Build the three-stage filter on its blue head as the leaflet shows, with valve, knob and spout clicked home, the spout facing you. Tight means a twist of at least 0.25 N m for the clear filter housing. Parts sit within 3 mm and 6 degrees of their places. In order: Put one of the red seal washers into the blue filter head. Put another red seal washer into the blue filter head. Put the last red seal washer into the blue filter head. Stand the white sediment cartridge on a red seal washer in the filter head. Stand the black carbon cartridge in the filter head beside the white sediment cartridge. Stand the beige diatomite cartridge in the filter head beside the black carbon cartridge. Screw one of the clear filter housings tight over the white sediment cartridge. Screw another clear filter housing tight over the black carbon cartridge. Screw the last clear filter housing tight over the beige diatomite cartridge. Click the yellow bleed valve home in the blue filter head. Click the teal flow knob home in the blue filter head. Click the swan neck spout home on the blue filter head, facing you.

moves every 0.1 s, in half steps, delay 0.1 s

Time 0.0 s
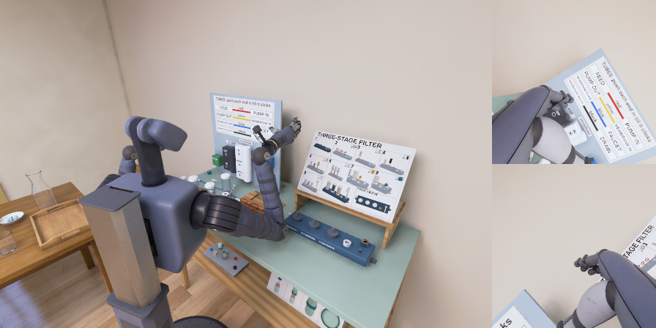C524 R539571515508486599594468488096t515488623i521606624m504606625r487607622l472604602e525664452 L410591543599490514513493401096t515512623i521394624m504394625r487393622l472396602e340669496

hold
R500496500 L500496500
R500486500e500486500 L500486500e500486500
R500474500e499474498 L500474500e500472497
R500460497e499462498 L499462498e500462497
R500450497e501452504 L500450497e499452506
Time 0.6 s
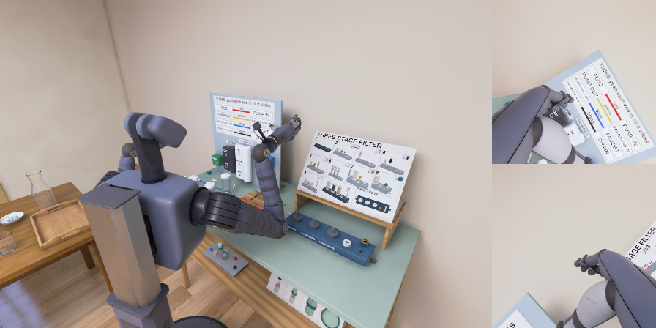C524 R539567515508486599594468488096t515488623i521606624m504606625r487607622l472604602e525661452 L410587543599490514513493401096t515512623i521394624m504394625r487393622l472396602e340666496

R500444500e504446507 L502444499e499446511
R498452501e501452504 L501452502e499452506
R500458500e500458500 L498458501e500458500
R500458500e499460498 L499458498e500460500
R502458499e500458500 L499458498e500458500
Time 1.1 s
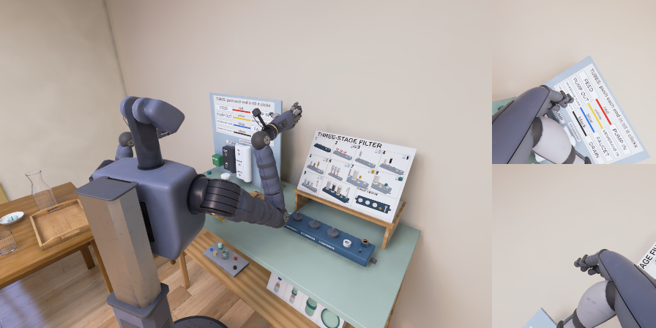C524 R539554515508486599594468488096t515488623i521606624m504606625r487607622l472604602e526648453 L410574543599491514513493401096t515512623i521394624m504394625r487393622l472396602e339653498

R500458500e500458500 L500458500e500458500
R500460500e499460498 L501458502e500458500
R500458500e500458500 L500458500e500458500
R499460498e499460498 L500460500e500460497
R499458498e500458500 L499458498e502458499
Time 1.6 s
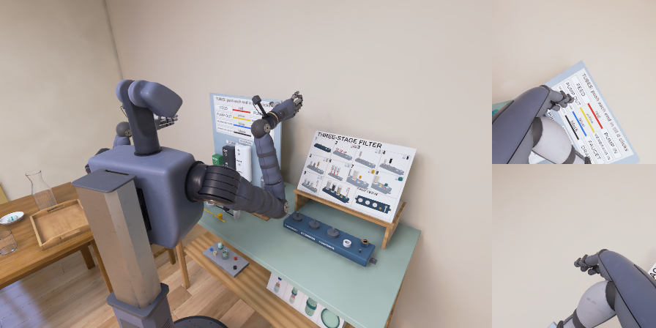C524 R539543515508486599594468488096t515488623i521606624m504606625r487607622l472604602e526637453 L410563543599490514513493401096t515512623i521394624m504394625r487393622l472396602e339642498

R500458500e499458498 L502458499e502458499
R500462500e499462496 L502462499e501462494
R500474500e497472490 L500474500e500472487
R500486500e498486491 L500486500e501486492
R502496499 L500496500
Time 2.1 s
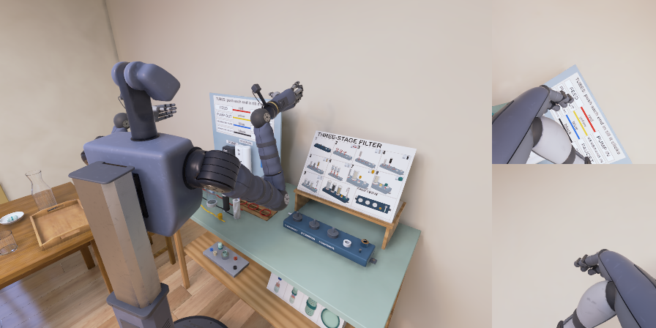C524 R539534515508486599594468488096t515488623i521606624m504606625r487607622l472604602e525627452 L410554543599490514513493401096t515512623i521394624m504394625r487393622l472396602e339632496

hold
hold
hold
hold
B494500500
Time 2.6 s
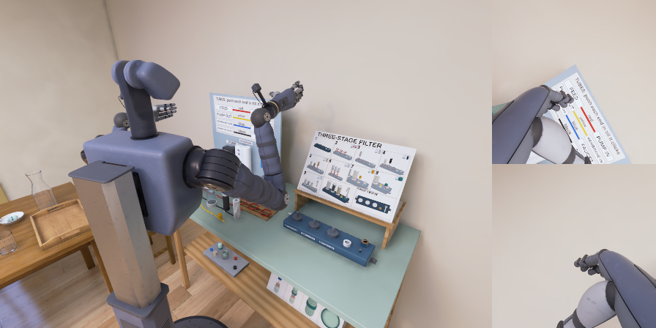C524 R539534515508486599594468488096t515488623i521606624m504606625r487607622l472604602e525626451 L410554543599490514513493401096t515512623i521394624m504394625r487393622l472396602e340632496

B480500500
B464500500
B456500500
B459500501
B472500501
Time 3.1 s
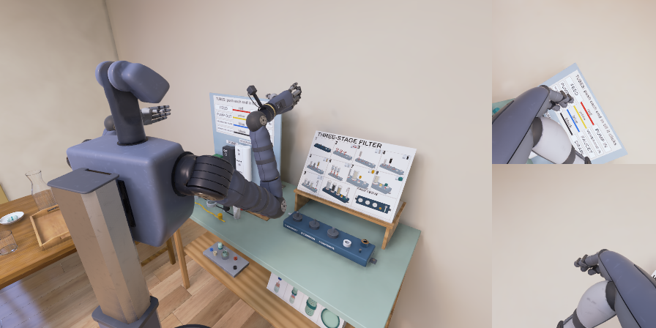C524 R534533500508486599594468488096t515488623i521606624m504606625r487607622l472604602e521626440 L404553529599490514513493401096t515512623i521394624m504394625r487393622l472396602e335632484

B488500499
R509510526 B499500494
B502500485
B501500475
R499494483 B500500466
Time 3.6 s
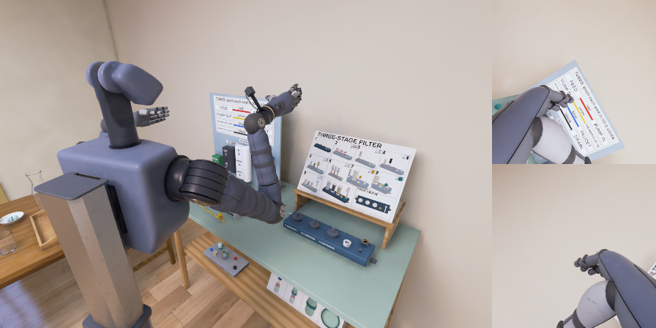C524 R535534495511487599594468485096t515488623i521606624m504606625r487607622l472604602e519626431 L406554527599491512511492401096t515512623i521394624m504394625r487393622l472396602e334632479

L500494487 B500500458
B500500449
B500500442
R504502505 L504502505 B500500436
B500500431
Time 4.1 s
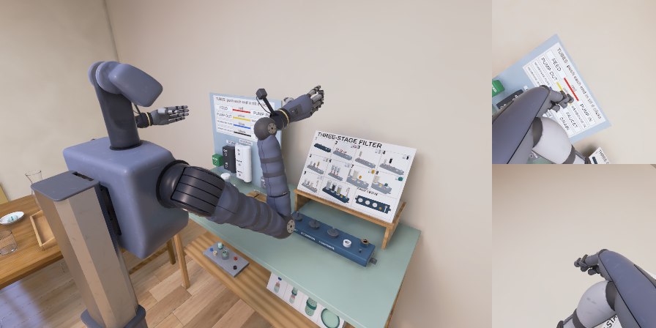C524 R551534470528486595590468469096t515488623i521606624m504606625r487607622l472604602e524626413 L430554524599490494493492401096t515512623i521394624m504394625r487393622l472396602e349632491

B500500425
L501498494 B500500421
R502500499 B500500419
B500500417
B500500416
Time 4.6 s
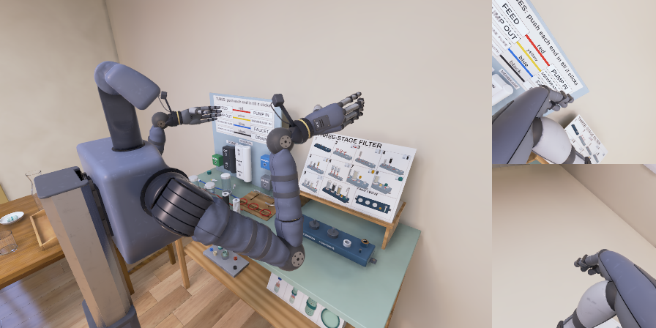C524 R567533428554486583577468445096t515488623i521606624m504606625r487607622l472604602e525626382 L466553514594490466465493406096t515512623i521394624m504394625r487393622l472396602e379632505

B500500417
B500500419
B500500421
B500500424
B500500429
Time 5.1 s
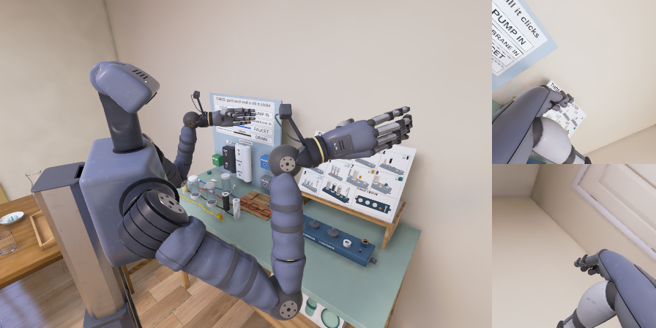C524 R570533380576486563557468424096t515488623i521606624m504606625r487607622l472604602e517626349 L499553492579490440439493421096t515512623i521394624m504394625r487393622l472396602e413632510

R498500501 B500500435
L498500501 B500500442
B500500449
B500500457
R500498503 B500500465
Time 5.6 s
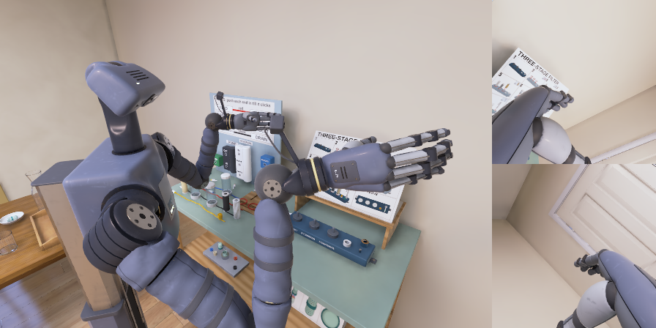C524 R563534346588486545539468414096t515488623i521606624m504606625r487607622l472604602e504626326 L519553471564490424423493436096t515512623i521394624m504394625r487393622l472396602e440632507

B500500474
R500500503 L497500503 B500500484
R501500504 B501500493
L498500504 B509500499
B523500500
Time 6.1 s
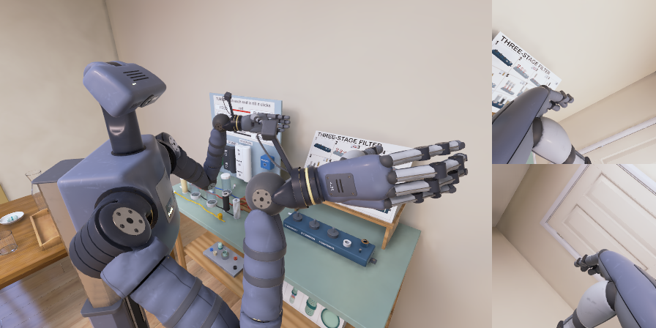C524 R560533337591486539533468411096t515488623i521606624m504606625r487607622l472604602e498626319 L524553464559490420419493442096t515512623i521394624m504394625r487393622l472396602e450632504

B536500501
B540500500
B532500500
B516500500
hold
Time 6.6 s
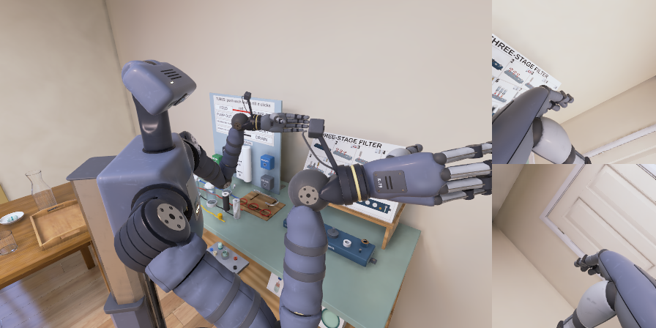C524 R580535339591487539534469411096t515488623i521606624m504606625r487607622l472604602e514626321 L544555467559491420419492442096t515512623i521394624m504394625r487393622l472396602e465632506

hold
hold
hold
hold
hold
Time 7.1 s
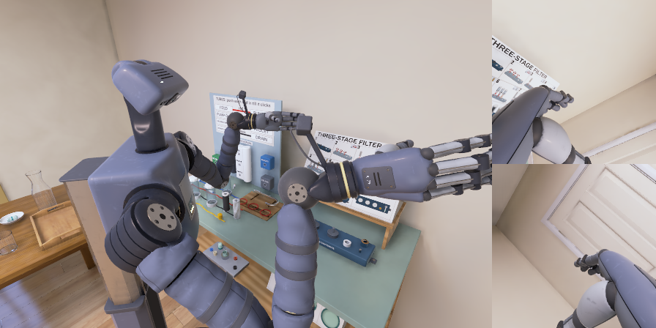C524 R575533339591486539533468411096t515488623i521606624m504606625r487607622l472604602e514626321 L539553466559490420419493442096t515512623i521394624m504394625r487393622l472396602e466632506

hold
hold
hold
hold
R508504501
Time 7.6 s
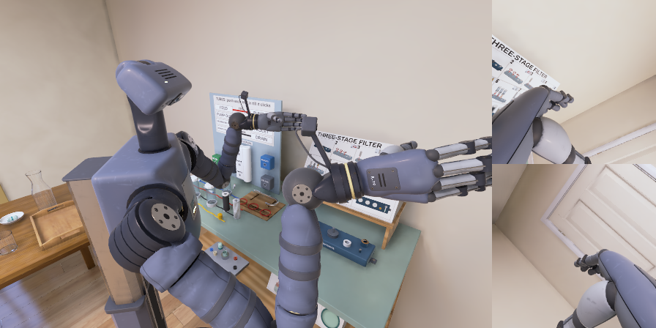C524 R576533339591486539533468411096t515488623i521606624m504606625r487607622l472604602e514626321 L540553466559490420419493442096t515512623i521394624m504394625r487393622l472396602e466632506

R511506504497500503500
R511508507492498506500e501498502
R517514511488498510500e503498503
R530524517482496515500e504498502
R542534522475494521500e504496502
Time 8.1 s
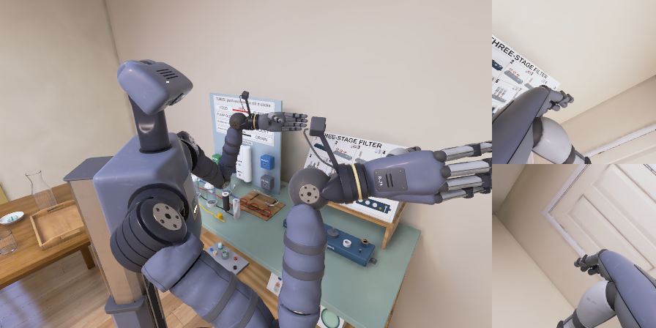C524 R580536341591494541536464414096t515488623i521606624m504606625r487607622l472604602e515626322 L540553466559490420419493442096t515512623i521394624m504394625r487393622l472396602e466632506

R550544529468492524500e504494502
R553552532463490528500e505494503
R552560534459486529500e505494503
R553566539455482530500e507494502
R553574542452478530500e508492504
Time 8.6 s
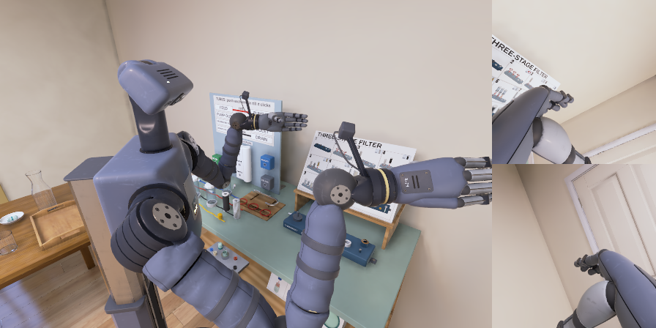C524 R593551349584529546554450433096t515488623i521606624m504606625r487607622l472604602e516625322 L540553466559490420419493442096t515512623i521394624m504394625r487393622l472396602e466632506

R550580541449474530500e508492504
R544584544446468529500e508490504
R539588543445464528500e509490505
R530588542447458524500e508490506
R525586542449454520500e508490504
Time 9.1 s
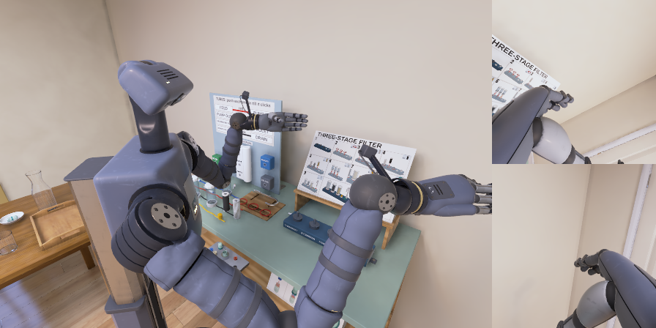C524 R604575361558570541581446478096t515488623i521606624m504606625r487607622l472604602e518622323 L541554466559490420419493442096t515512623i521394624m504394625r487393622l472396602e466632506

R519584539452450517500e508490504
R514582535455446512500e509490505
R507576533460444508500e508490506
R503568531464444504500e508490506
R500562528472444500500e508490504
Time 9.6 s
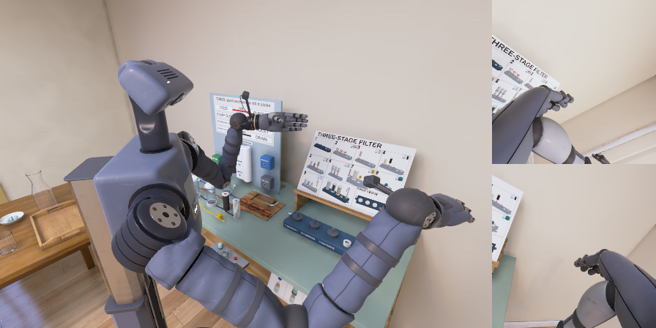C524 R607597370531591528582459540096t515488623i521606624m504606625r487607622l472604602e520620325 L541553466559491420419493442096t515512623i521394624m504394625r487393622l472396602e466632506

R498556525476444496500e508490504
R498550523482446494500e507490505
R497542521487450490500
R495538519491454489500
R496530517495458488500
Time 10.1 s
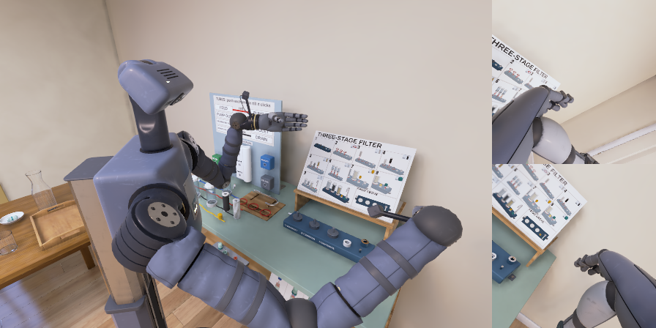C524 R606611377523594525550467580096t515488623i521606624m504606625r487607622l472604602e522617326 L541554466559490420419493442096t515512623i521394624m504394625r487393622l472396602e466632506

R497524515498462488500
R499520511500468487500
R498518510501474489500
R498514507501478492500
R499508506502482493500e503492495
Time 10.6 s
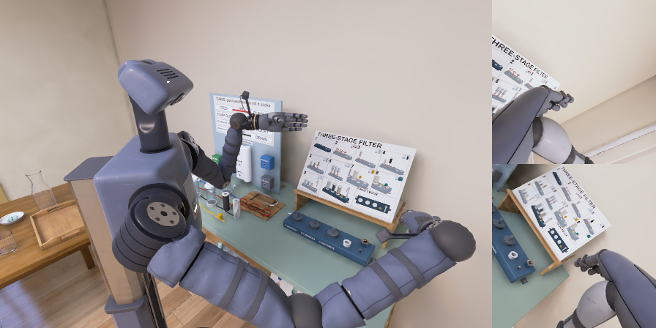C524 R606617381524592531520464591096t515488623i521606624m504606625r487607622l472604602e524616327 L541554466559490420419493442096t515512623i521394624m504394625r487393622l472396602e466632506

R499506506502488493500
R498504501502494496500
hold
hold
hold
Le492494509
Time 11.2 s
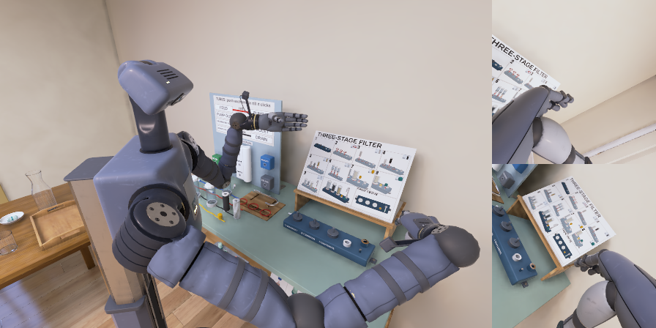C524 R605618381525591534511462592096t515488623i521606624m504606625r487607622l472604602e524615327 L541553466559490420419493442096t515512623i521394624m504394625r487393622l472396602e466632506

Le472480532
Le454466551
Le448458556
Le448454554
Le450448550
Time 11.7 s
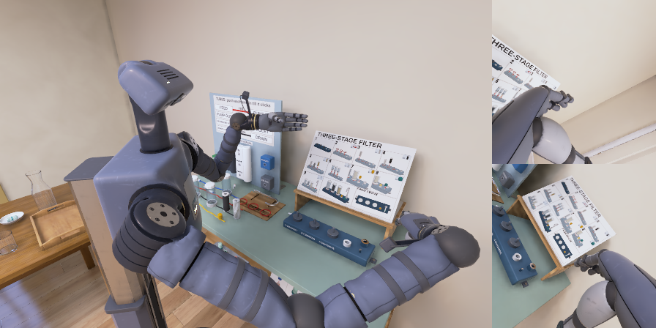C524 R605618381525591534512462592096t515488623i521606624m504606625r487607622l472604602e524615327 L541553466559491420419493442096t515512623i521394624m504394625r487393622l472396602e458626515

Le450446547
Le458450537
hold
hold
hold
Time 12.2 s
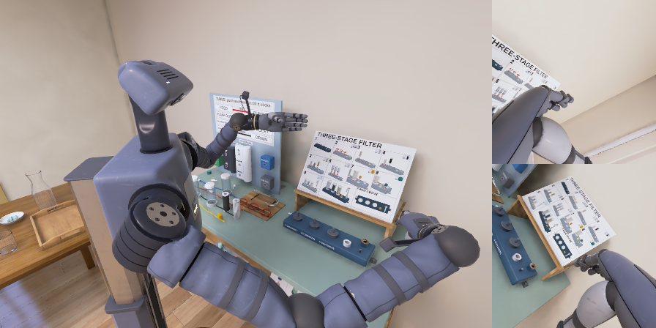C524 R605618381525591534512462592096t515488623i521606624m504606625r487607622l472604602e524615327 L540554466559491420419493442096t515512623i521394624m504394625r487393622l472396602e447614525

hold
R500506500e501506502 L500506500e498504501
R500520500e501520502 L500520500e498518501
R500538500e500536500 L500536500e497536500
R500546500e500542500 L500546500e497546497
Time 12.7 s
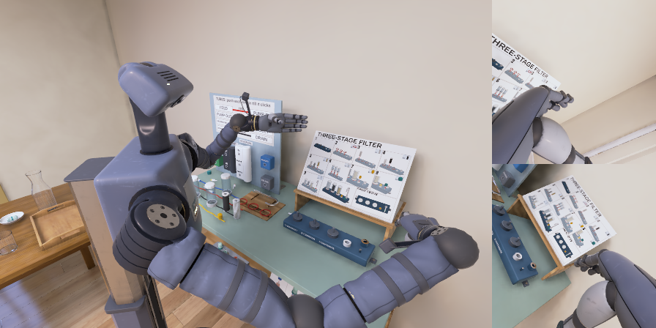C524 R605620381525591534512462592096t515488623i521606624m504606625r487607622l472604602e524617327 L540555466559490420419493442096t515512623i521394624m504394625r487393622l472396602e447615525

R500544500e500542500 L500544500e499544498
R500532500e503536500 L500532500e503532503
Le504516505
hold
hold
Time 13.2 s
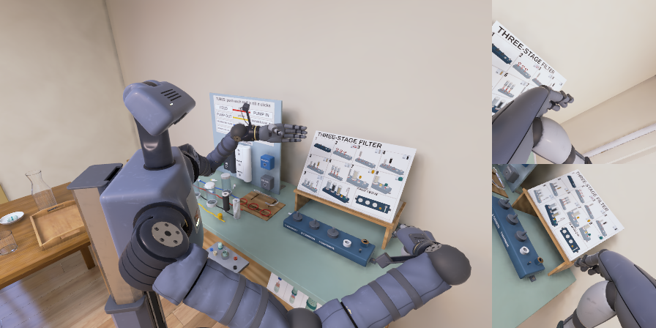C524 R606630382525591534512462592096t515488623i521606624m504606625r487607622l472604602e524626327 L541565466559490420419493442096t515512623i521394624m504394625r487393622l472396602e447625525

L499502498
hold
R502500499
R503484500 L500500500
R507456502
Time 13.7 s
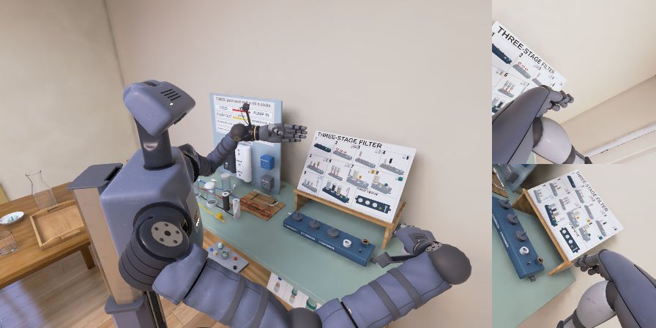C524 R606629381525591534512462592096t515488623i521606624m504606625r487607622l472604602e524626327 L541565466559490420419493442096t515512623i521394624m504394625r487393622l472396602e447625525

R509440505500498500500
R507454505
R501480502
hold
hold
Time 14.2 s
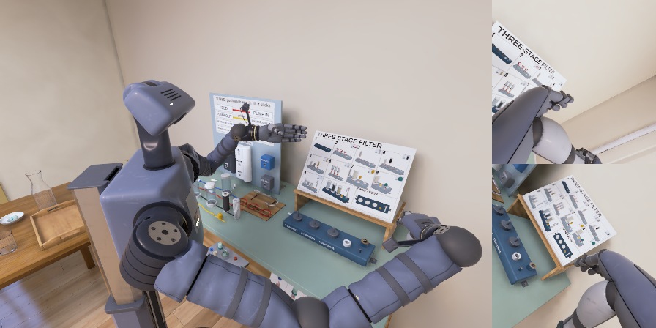C524 R607619382525591534511463592096t515488623i521606624m504606625r487607622l472604602e528620328 L541565467559490420419493442096t515512623i521394624m504394625r487393622l472396602e447625525

hold
hold
Li499500500m500513500r500505501
Li496500500m500539491r500528499l501515506
R500500500 Li495500500m501557468r501560478l505546502
Li495500500m502548453r502560452l507564478
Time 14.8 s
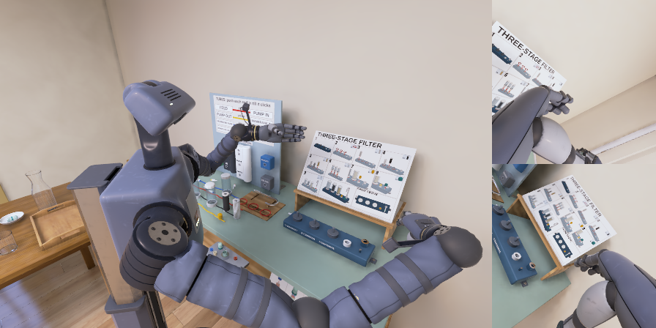C524 R607619382525591534511462592096t515488623i521606624m504606625r487607622l472604602e528620328 L541565466559490420419493442090t515512623i519395624m504420622r487410622l472404606e447625525

Lm502524459r503536447l506549454
Lr502509465l503521458
Ll500500478
Ll500499493
Lr500500499l500499497
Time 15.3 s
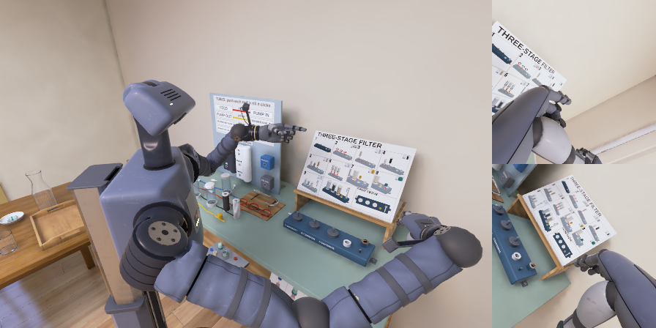C524 R607619382525591534511462592096t515488623i521606624m504606625r487607622l472604602e528620328 L541565466559490420419493442072t515512623i515395624m506456575r490460567l478461563e447625525

Lm500500499l501500498
Ll501500498
Ll501500499
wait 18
L498500510501500502500t500493502i500513502
L494502524505500503500t500488502i500517502
L484520547512502508500t500489501i500515501
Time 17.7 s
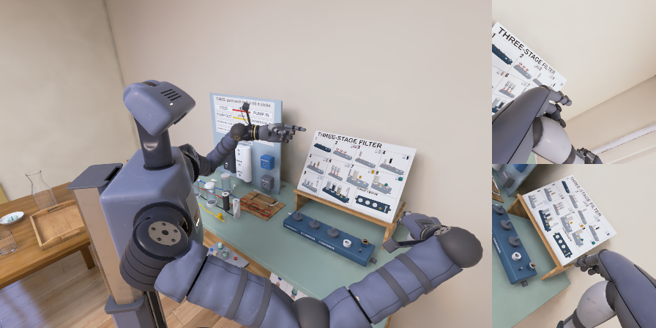C524 R607619382525591534511462592096t515488623i521606624m504606625r487607622l472604602e528620328 L540565468559492420419492442065t515509624i515402625m506456574r490460566l479461560e447624525

L477542566519502513500t500489500i500504500
L472560578524504516500t500498500
L470568577528504518500t500487501i501515500m500500499r500500498l500500499
L471570571531504518500t500498500i500502500m500501500r500500499l501500500
L470568564532504520500l501500500
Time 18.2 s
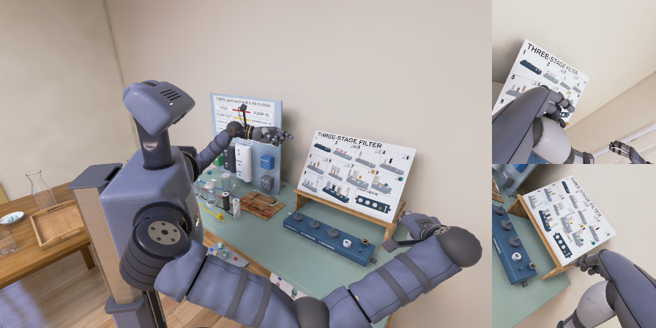C524 R607619382525591534511462592096t515488623i521606624m504606625r487607622l472604602e528620328 L534579486556515419419493442042t515494625i515418626m506456574r490460565l479461559e431626524

L469566560534504521500t500502499m500500501r500500501l500500501
L470562554534504521500
L472560547534504521500
L472558542534504521500
L472554539534502521500
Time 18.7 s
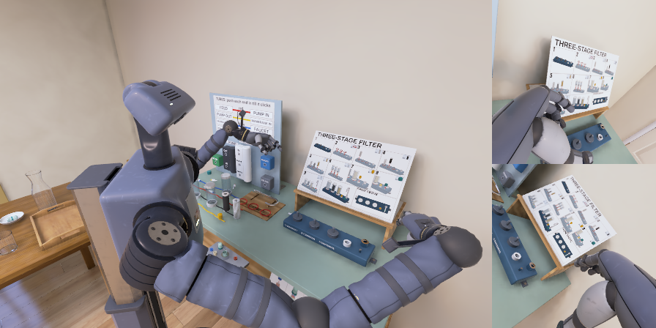C524 R607619382525591534511462592096t515488623i521606624m504606625r487607622l472604602e528620328 L525597501547549427418495443045t515494625i515412626m506456575r490460566l478461560e423628522

L473552536534502521500
L473554533534504521500
L472554529534504521500
L472554529534502521500
L471554527534502521500
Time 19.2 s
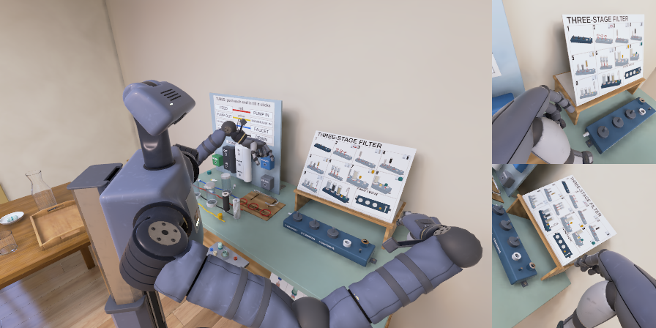C524 R607619382525591534511462592096t515488623i521606624m504606625r487607622l472604602e528620328 L517613511533576445417496444045t515494625i515412626m506456575r490460566l478461560e418626522

L471554524534502521500
L470554523534502519500
L468558524534502519500
L467560523534504521500
L467562523534502521500
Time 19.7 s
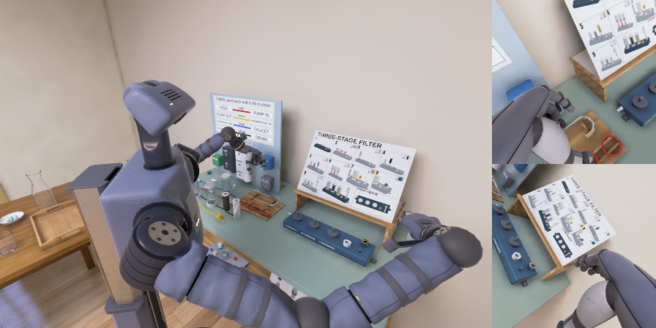C524 R607619382525591534511462592096t515488623i521606624m504606625r487607622l472604602e528620328 L509629518517594471417498445045t515494625i515412626m506456575r490460566l478461560e411625520

L465564521532502520500
L464568522532502520500e464492485
L463570521535502520500
L460574521535502520500
L460578521534502519500
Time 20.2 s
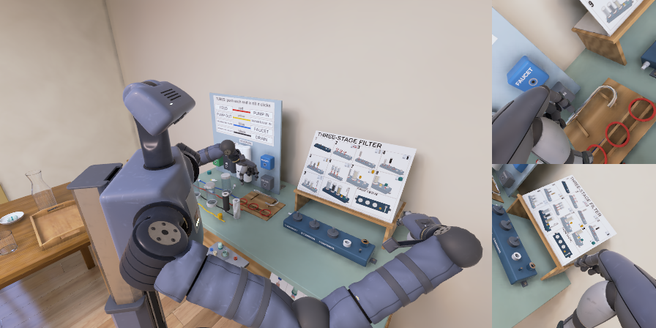C524 R607619382525591534511462592096t515488623i521606624m504606625r487607622l472604602e528619328 L498647525498600501416499446045t515494625i515412626m506456575r490460566l478461560e403623516

L461582519532502520500
L464582517531500518500e478494490
L475566511526500515500
L485546504518502509500
L494522502509500505500
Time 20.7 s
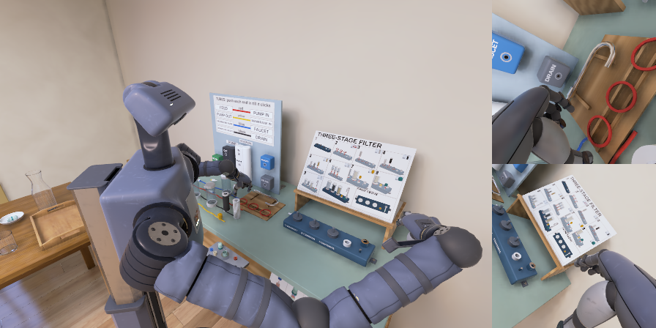C524 R607619382525591534511462592096t515488623i521606624m504606625r487607622l472604602e528620328 L489666530483595527415500447045t515494625i515412626m506456575r490460566l478461560e396623512

hold
L502500499500500500500
hold
L500502500
L502510499
L503522497
